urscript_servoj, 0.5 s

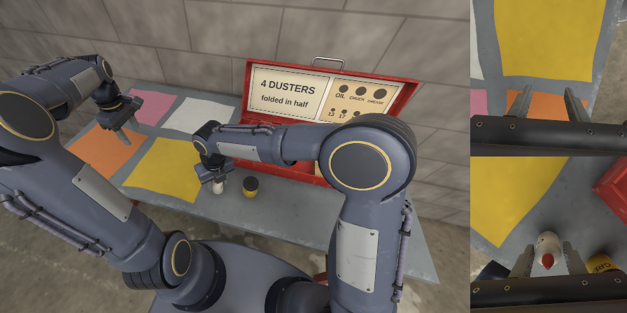R joints -48 50 12 87 -22 63 25, 321 170 43, 0 0 -100, 72 -69 0, 45. L joints 16 8 -18 87 -15 75 -120, 362 486 142, 0 0 -100, -100 -2 0, 49. Torso joints 384. Base. Camera 44 24 591, 59 18 -79, 29 -96 0
servoj([-0.8441, 0.8656, 0.2161, 1.5229, -0.3908, 1.1041, 0.4408]) # right
rq_move(151) # right
servoj([0.2803, 0.1320, -0.3142, 1.5123, -0.2558, 1.3139, -2.0983]) # left
rq_move(140) # left
set_torso([0.384])
set_base([0.000, 0.000, 0.0000])

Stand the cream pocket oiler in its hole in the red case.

servoj([-0.8428, 0.8681, 0.2162, 1.5194, -0.3896, 1.1086, 0.4384]) # right
rq_move(176) # right
set_base([0.000, 0.000, 0.0003])
